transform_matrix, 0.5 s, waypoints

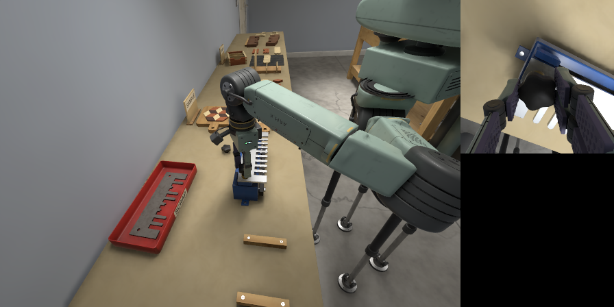R 611 -65 136, 0 0 -100, -8 -100 0, 36. Base. Camera 776 345 565, -22 -73 -65, -93 36 -8
matrix: 0.997 -0.077 0.000 0.611 -0.077 -0.997 0.001 -0.065 0.000 -0.001 -1.000 0.136; gripper: 0.036
base: 0.000 0.000 0.000

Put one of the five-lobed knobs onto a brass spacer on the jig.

matrix: 0.385 -0.923 0.002 0.611 -0.923 -0.385 0.000 -0.064 0.001 -0.001 -1.000 0.135; gripper: 0.000
